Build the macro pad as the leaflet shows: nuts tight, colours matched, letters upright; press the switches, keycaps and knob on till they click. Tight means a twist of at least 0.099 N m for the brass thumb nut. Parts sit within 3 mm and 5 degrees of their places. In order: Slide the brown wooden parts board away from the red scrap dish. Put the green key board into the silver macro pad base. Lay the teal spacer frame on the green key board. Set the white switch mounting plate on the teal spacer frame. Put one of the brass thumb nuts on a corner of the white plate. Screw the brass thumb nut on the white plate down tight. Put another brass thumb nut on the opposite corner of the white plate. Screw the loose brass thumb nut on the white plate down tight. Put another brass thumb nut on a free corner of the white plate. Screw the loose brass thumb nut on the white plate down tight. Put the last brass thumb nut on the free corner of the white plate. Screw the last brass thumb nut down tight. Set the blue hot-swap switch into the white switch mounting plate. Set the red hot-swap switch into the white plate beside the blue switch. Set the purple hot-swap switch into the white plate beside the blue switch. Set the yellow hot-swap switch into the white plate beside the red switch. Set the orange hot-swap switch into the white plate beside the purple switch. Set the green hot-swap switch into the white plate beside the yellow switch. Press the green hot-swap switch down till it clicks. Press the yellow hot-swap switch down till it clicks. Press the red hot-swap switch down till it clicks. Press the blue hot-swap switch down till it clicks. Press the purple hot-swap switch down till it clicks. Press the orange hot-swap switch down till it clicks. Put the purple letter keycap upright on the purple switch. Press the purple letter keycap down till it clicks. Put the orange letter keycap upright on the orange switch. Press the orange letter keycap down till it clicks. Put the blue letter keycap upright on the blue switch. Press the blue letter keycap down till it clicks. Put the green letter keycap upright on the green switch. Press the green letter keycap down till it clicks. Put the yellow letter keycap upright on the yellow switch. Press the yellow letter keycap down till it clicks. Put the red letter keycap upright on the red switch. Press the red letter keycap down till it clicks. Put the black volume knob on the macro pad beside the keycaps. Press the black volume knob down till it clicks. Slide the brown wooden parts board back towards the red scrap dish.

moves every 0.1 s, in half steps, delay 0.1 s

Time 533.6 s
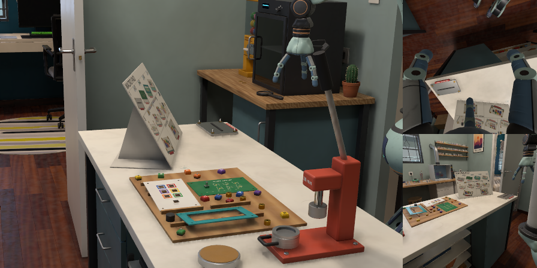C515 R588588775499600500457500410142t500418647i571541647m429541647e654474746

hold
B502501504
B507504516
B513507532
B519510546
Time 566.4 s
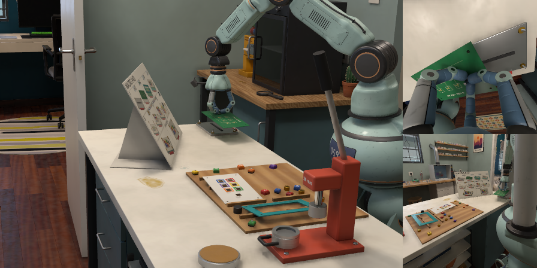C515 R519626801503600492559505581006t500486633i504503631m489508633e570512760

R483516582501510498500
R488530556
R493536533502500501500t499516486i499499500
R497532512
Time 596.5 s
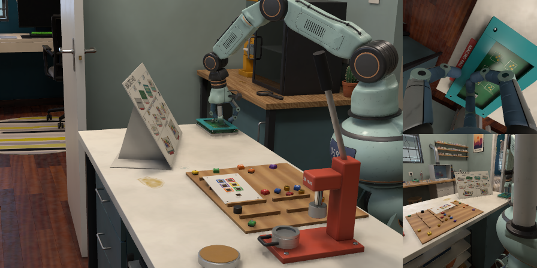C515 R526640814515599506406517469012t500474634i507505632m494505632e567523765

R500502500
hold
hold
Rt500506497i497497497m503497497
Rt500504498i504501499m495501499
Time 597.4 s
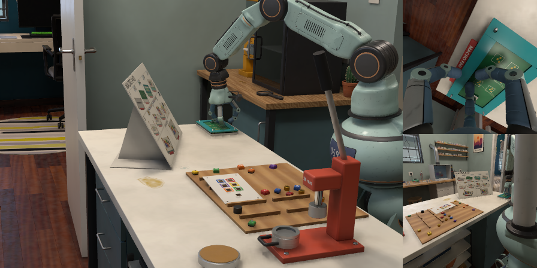C515 R527641814515599506406516469027t500475633i518511632m483509632e567523765

Ri502501500m492506501
hold
hold
Rm500502500
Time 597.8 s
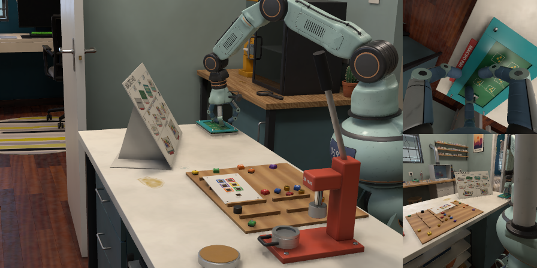C515 R526641814515599506406516469037t500475633i522513633m474514633e567523765

Rm502502500
Rm503501500
Rm504501500
Rm504500500
Rm504500500
R500496500t500496500i503502500m500502500
R501486498
R499472497t500493501i506504501m495505500
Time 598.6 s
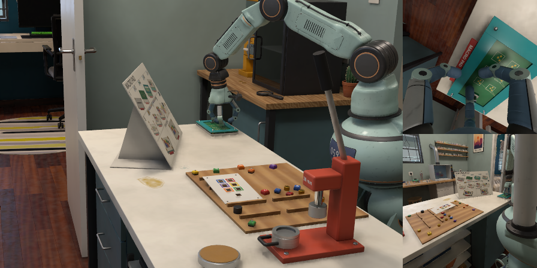C515 R526640814515599506406516469038t500473633i523513633m476514633e567523765

R500456496
R500446481t500496501i504502501m496502501
R501442453m499499500
R502454420499500502500
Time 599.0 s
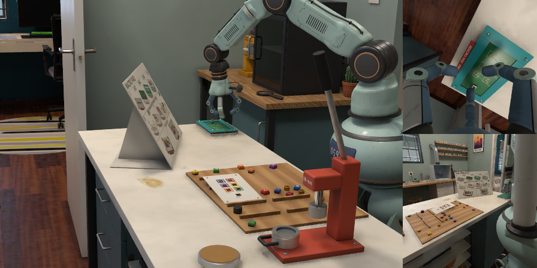C515 R526630811515599506406516469050t500468634i528517634m471518634e569517762

R502476394m500499500
R502492382497500501500
R501498380497500501500
R503498381498500503500
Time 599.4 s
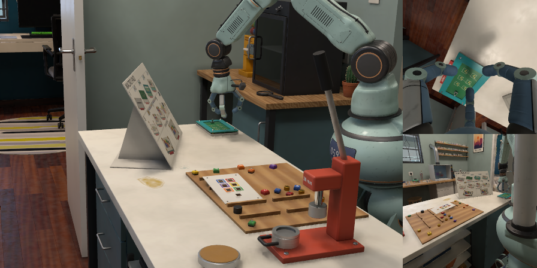C515 R527625788514599505406515469050t500467634i529517634m471517634e570505750

R503498378
R501498380498500503500
R501500380496500502500
R503500381496498502500
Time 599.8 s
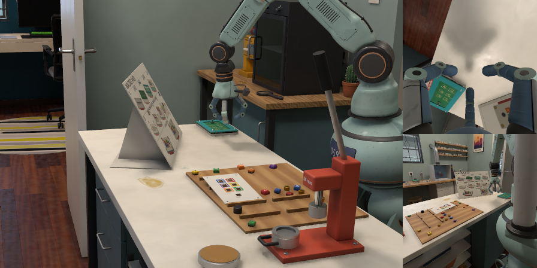C515 R527625761511599505406512469050t500467634i529517634m471517634e572497736

R502498382498498503500
R501498380497500505500
R503498378
R501498380496500502500
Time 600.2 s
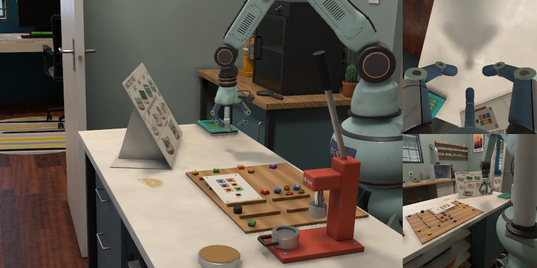C515 R528625735508600504406509468050t500467634i529517634m471517634e574493723

R501500380497500505500
R501500380497500505500
R501498380
R501498377496500502500
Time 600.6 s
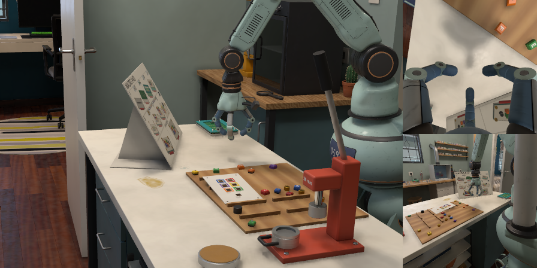C515 R528624708506600503406506468050t500467634i529517634m471517634e576491710

R500498379497500505500
R501498380497498505500
R501500377
R501500377496500502500
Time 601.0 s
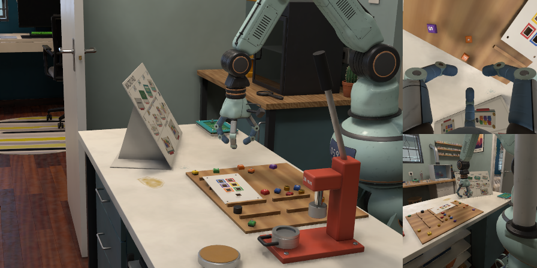C515 R529624682503600502406503467050t500467634i529517634m471517634e577492699

R499498380498500503500
R500500388498500503500
R501504396
R501514413
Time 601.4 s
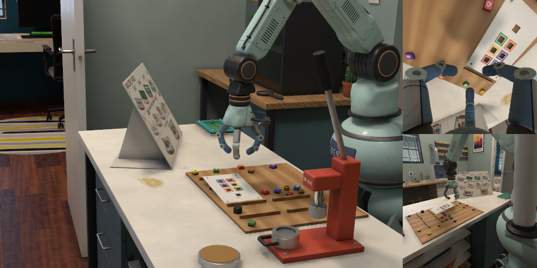C515 R529624656501600501406501467050t500467634i529517634m471517634e578495687

R499526435496500502500
R499534461
R499534483
R500526496
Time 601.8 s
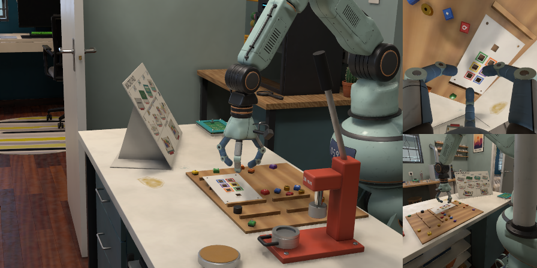C515 R529630644500600500406500467050t500467634i529517634m471517634e576501679

hold
hold
hold
hold
hold
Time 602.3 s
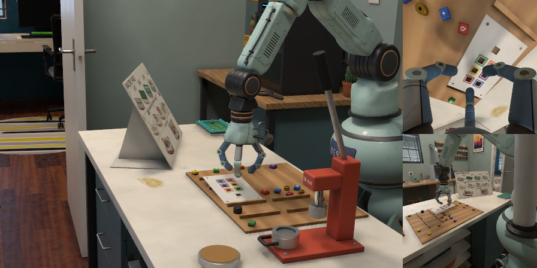C515 R529632644500600500406500467050t500467634i529517634m471517634e575503677

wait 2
R502512501506498502500
R502522501512498503500
R503532499513500506500
R503536499511500505500
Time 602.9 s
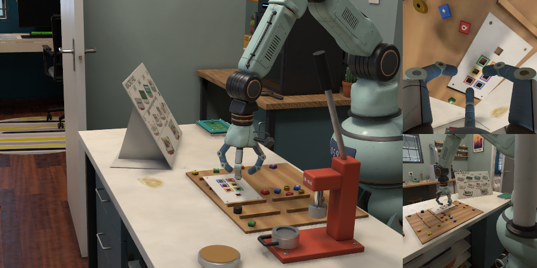C515 R529634644499600504406500466050t500467634i529517634m471517634e575505676

R503532502
R502524501
R502514501
R500506500
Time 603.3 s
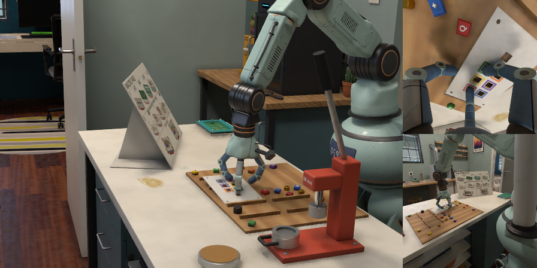C515 R530641644497600509406500466050t500467634i528517634m471517634e573509672

hold
Rm500500501
hold
Ri501500502
hold
Ri502500502
Rt500505498i501500500
Rt500505499
Rt500504499
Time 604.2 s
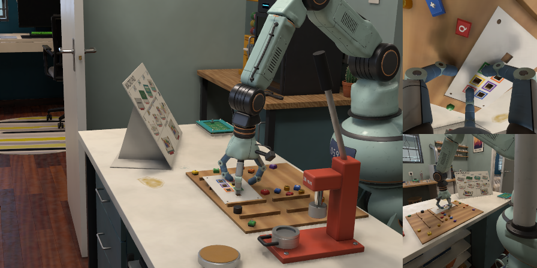C515 R530641644497600508406500466048t500468634i528516633m472516634e573509672

Rt500498501i499499500m501499500
Rt500499500i496497499m504497499
Rt500501499i495497498m505497498
hold
Rm505498498
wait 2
R500500500m504499499
R500496500
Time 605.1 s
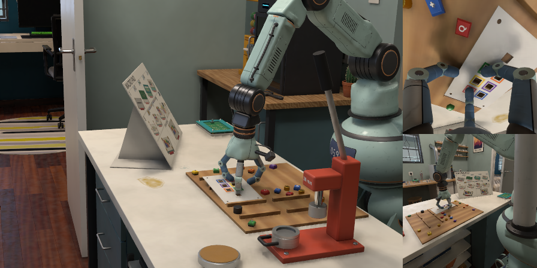C515 R530641644497600509406500466044t500470632i526515632m473514632e573510672

R500492500
R500486500
R502482501
R501478503
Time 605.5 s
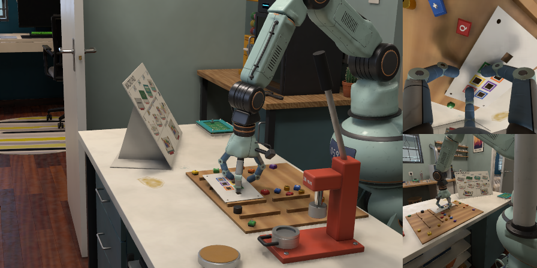C515 R530639644497600509406500466044t500471632i526515632m474514632e573509673

R498466506
R497454515
R496460547
R493470581i496498498
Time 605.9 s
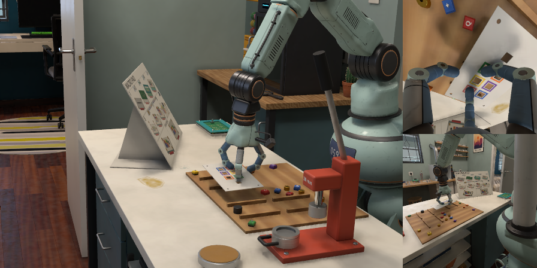C515 R529631647497600509406500466044t500471632i526515632m474515632e576504675

R489484605
R487492616500504500500
R488498618499518502500
R487498620499534502500
